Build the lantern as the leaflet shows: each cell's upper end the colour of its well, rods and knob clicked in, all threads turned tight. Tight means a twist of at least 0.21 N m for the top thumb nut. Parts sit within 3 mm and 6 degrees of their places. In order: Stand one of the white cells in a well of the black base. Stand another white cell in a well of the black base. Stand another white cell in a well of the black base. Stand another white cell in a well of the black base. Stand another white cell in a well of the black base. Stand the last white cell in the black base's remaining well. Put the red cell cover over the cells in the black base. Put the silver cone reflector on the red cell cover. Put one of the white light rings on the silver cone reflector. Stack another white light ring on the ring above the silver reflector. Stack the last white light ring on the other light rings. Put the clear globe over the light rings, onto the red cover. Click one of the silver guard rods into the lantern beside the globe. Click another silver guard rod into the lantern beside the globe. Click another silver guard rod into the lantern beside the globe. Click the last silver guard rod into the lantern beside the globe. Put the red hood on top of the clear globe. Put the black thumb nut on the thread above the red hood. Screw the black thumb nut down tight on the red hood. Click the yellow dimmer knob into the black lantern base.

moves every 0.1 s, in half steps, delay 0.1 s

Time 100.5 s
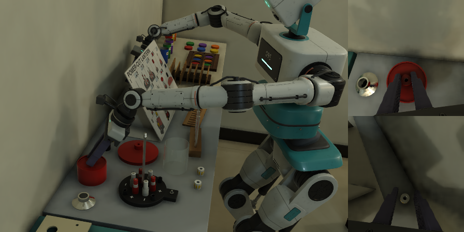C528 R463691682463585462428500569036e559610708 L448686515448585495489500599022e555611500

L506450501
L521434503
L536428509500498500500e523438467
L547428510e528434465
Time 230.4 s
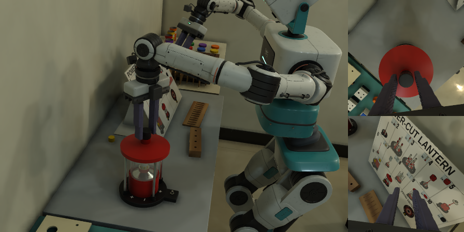C528 R511644646457585468441500581030e590602722 L493648501501600500563500578040e563592478

L500500500500392500500
L500500500498390499500
L500500500498390499500e503486504
L500500500500392500500
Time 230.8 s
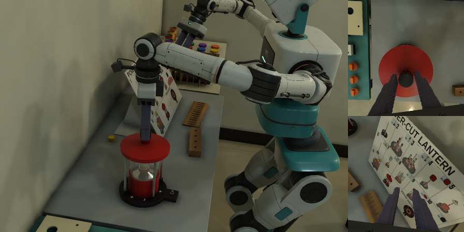C528 R511644646457585468441500581030e590601722 L493648501501600500485500599040e563591478

L500500500500392500500
L500502500500390500500
L500500500498390499500
L500498500498392499500
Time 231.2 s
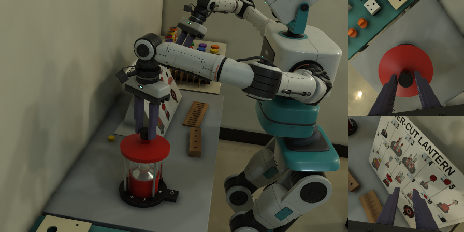C528 R511644646457585468441500581030e590601722 L493649501501600501417500556040e564589478

L500498500500392500500
L500500500500390500500
L500502500500390500500e503486502
L500500500498396499460
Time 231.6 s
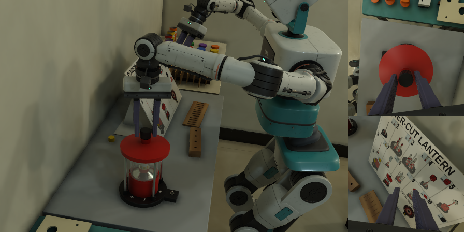C528 R511644646457585468441500581030e590601722 L493648501501600501403501476040e564588478

L500498500498418499500
L500500500500448500500
L500500500500492500500
L500500500500532500500
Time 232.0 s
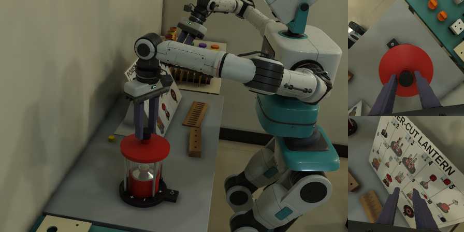C528 R511644646457585468441500581030e590601722 L493648501500600500435501424037e564586479

L500500500500570500500
L500500500500596500500
L500500500502608501500
L500500500502610501500
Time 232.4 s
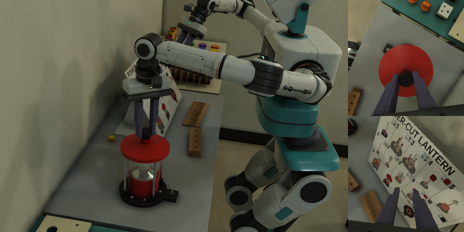C528 R511644646457585468441500581030e590601722 L493648501500600500408501462031e564588478

L500500500500608500500e500504500
L500500500500608500500
L500500500502610501500
L500500500502610501500
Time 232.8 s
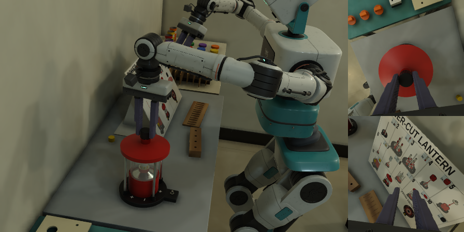C528 R511644646457585468441500581030e590601722 L493648501501600500409501543031e564589478

L500500500500610500500
L500500500501608498500e496502503
L500500500501608498500
L500500500502610501500
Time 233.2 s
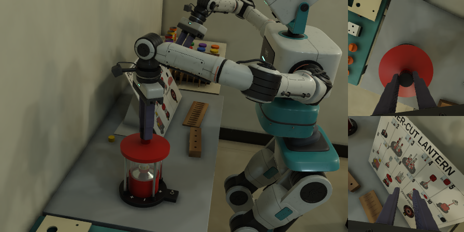C528 R511644646457585468441500581030e590601722 L493648501501600500471500596031e563591478

L499500502502610501500
L499500502501610498500
L499500502501610498500
L499500502503608499500e500500500
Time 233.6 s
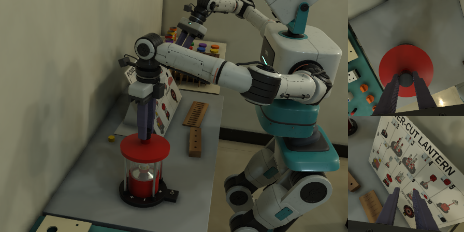C528 R511644646457585468441500581030e590601722 L493649501501600499551500586031e563592478

L499500502503608499500
L499500502503610499500
L499500502501610498500
L499502502501610498500
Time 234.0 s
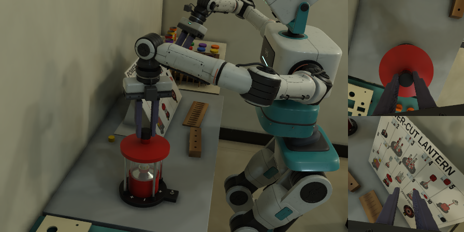C528 R511644646457585468441500581030e590601722 L493649501500600499598500520031e563593477

L500502500501610498500
L502502501501608498500e500500500
L501502503501608498500
L501500503501610498500
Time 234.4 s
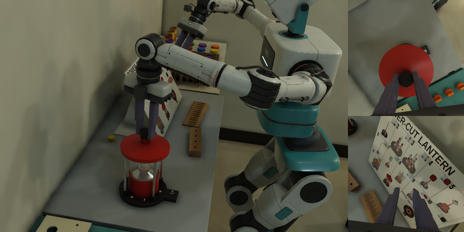C528 R511644646457585468441500581030e590601722 L493649501499600500581500441031e563594477

L501502503501610498500
L502500501500604500510
L502500501500582500509
L502500501501556498500
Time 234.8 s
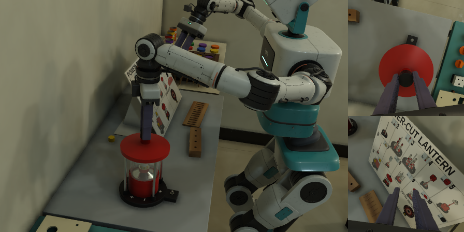C528 R511644646457585468441500581030e590601722 L493649501499600500512500401031e563596476

L502500501501528498500
L500500500500508500500
hold
hold
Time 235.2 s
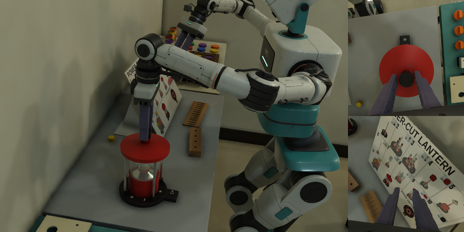C528 R511644646457585468441500581030e590601722 L493649501500600501486501401040e563596477

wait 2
L500500500500482500500
L500500500500458500500e502492501
L500500500500430500500
L500500500501406498500
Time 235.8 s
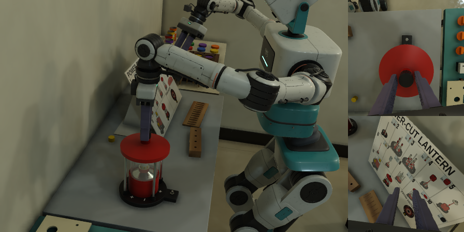C528 R511644646457585468441500581030e590601722 L493649501500600501501501400040e563596477

L500500500501396498500
L500502500499396497500
L500500500500396500500
L500500500500394500500e503492499
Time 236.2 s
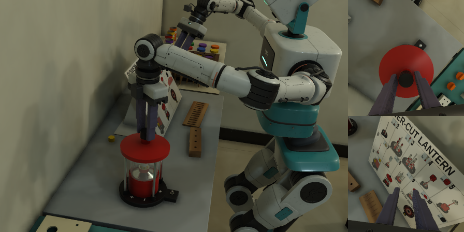C528 R511644646457585468441500581030e590601722 L493649501501600501569500428040e563595477

L500500500500394500500
L499500502500396500500
L500500500501396498500
L500500500501396498500e501490503
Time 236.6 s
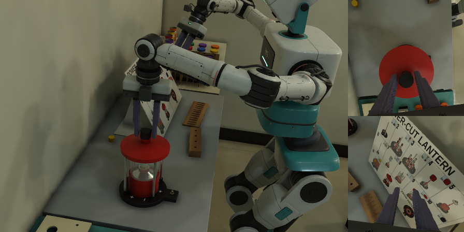C528 R511644646457585468441500581030e590601722 L493649502500600501600500500040e563594477

L500500500500394500500
L500498500500394500500
L500500500500396500500
L500500500500396500500
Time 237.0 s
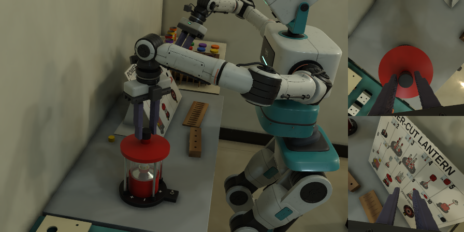C528 R511644646457585468441500581030e590601722 L493649502500600501570499572040e564593477

L500500500501394498500
L500500500501394498500e501490503
L500500500500396500500
L500500500500396500500
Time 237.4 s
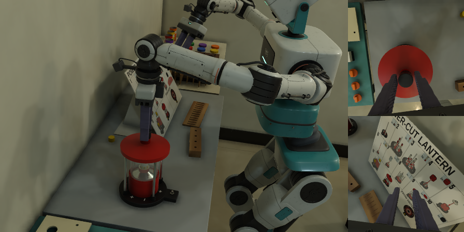C528 R511644646457585468441500581030e590601722 L493649502500600502497498600040e564591477

L500500500500396500500
L498500499501400498500
L500500500501420498500
L500500500498444499500e500490504
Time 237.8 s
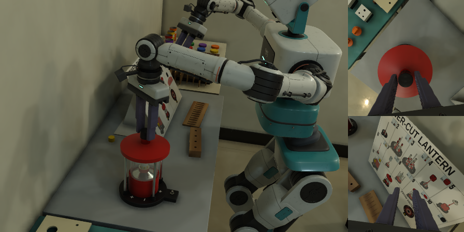C528 R511644646457585468441500581030e590601722 L493649501499600501427499569040e564590477

L500500500498472499500
L500500500500492500500
L500500500
L500500500500500500460
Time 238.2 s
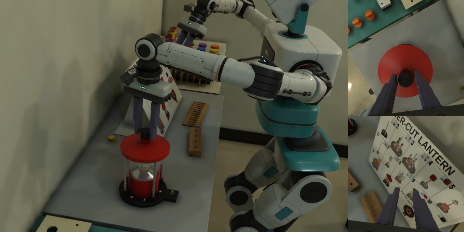C528 R511644646457585468441500581030e590601722 L493649501500600501412499547040e564589478

hold
hold
hold
hold
hold
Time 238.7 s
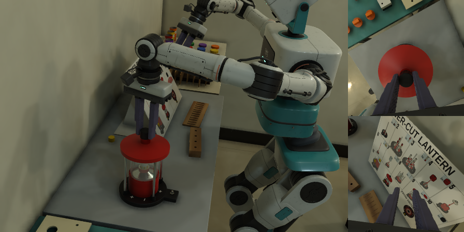C528 R511644646457585468441500581030e590601722 L493649501500600501412499547030e564589478

hold
hold
L500500500500520500500
L500500500500544500500
L499500502500568500500
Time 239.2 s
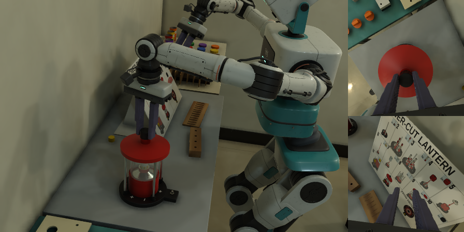C528 R511644646457585468441500581030e590601722 L493649501500600501415499552030e564589478

L499500502502588501500
L499502502501598503500
L499502502501600503500
L499504502502598501500e501502498
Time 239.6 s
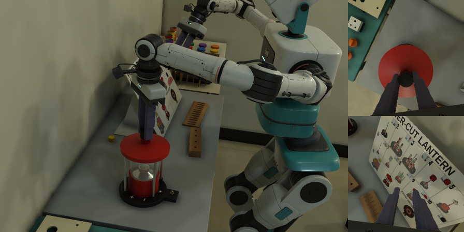C528 R511644646457585468441500581030e590601722 L493649501500600501461499592030e564591477

L499506502502598501500
L499506502502600501500
L499508502502600501500
L499510502502598501500
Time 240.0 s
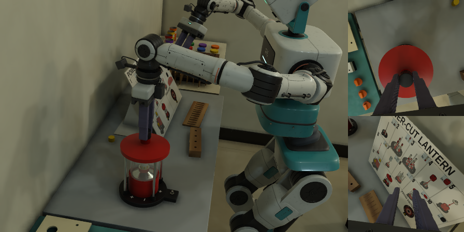C528 R511644646457585468441500581030e590601722 L493649501500600501535499594030e564592477

L499512502500598500500
L499512502500600500500
L499512502500598500500e500504500
L499512502500588500500e500502500
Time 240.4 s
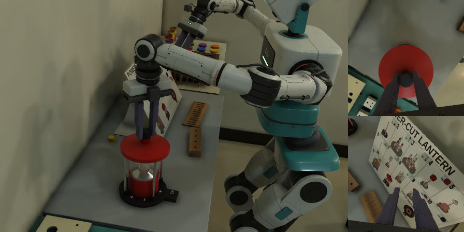C528 R512644646457585468441500581030e590601722 L493649501500600501590499544030e563594477

L499512502502578501500e502506497
L499512502502564501500
L499512502500552500500
L499512502499548502500
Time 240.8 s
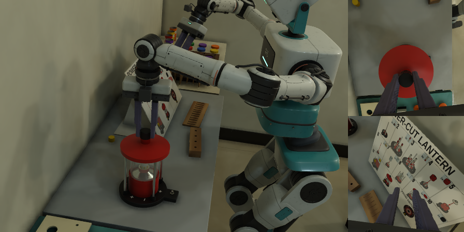C528 R512644646457585468441500581030e590601722 L493649501501600501599499487030e563594477

L499512502500546500500
L499512502502536501500
L498502499500492500500
hold
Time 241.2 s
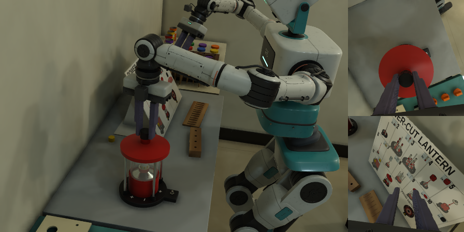C528 R512644646457585468441500581030e590601722 L493649501500600500590500457030e563594477

hold
hold
hold
L501504498500510500500
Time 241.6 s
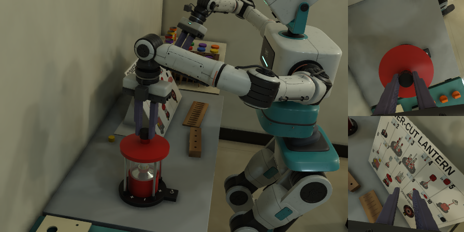C528 R511644646457585468441500581030e590601722 L493649501500600500593500464030e563594477

L501504498500520500500
L501506498500526500500
L501508498500526500500
hold
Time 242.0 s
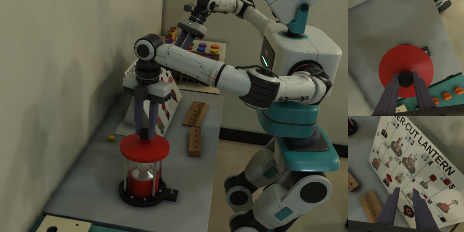C528 R511644646457585468441500581030e590601722 L493649501500600500589500454030e563595477

L501510498500508500500
hold
hold
hold
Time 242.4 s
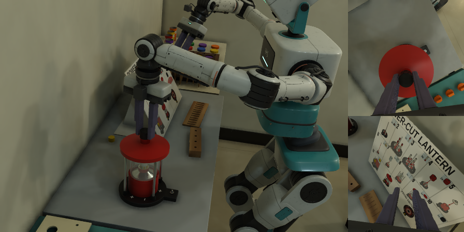C528 R511644646457585468441500581030e590601722 L493649501500600500586500450030e563595477

hold
hold
hold
hold
